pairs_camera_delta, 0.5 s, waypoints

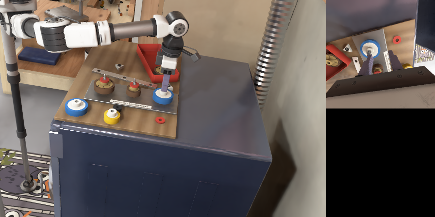R 8 -85 1222, -15 79 59, -9 58 -81, 45. Base. Camera 773, 15 -79 -59

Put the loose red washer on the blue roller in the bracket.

position x=-15 y=+101 z=-12 | base forward=+0 left=+0 turn_left=+0.0
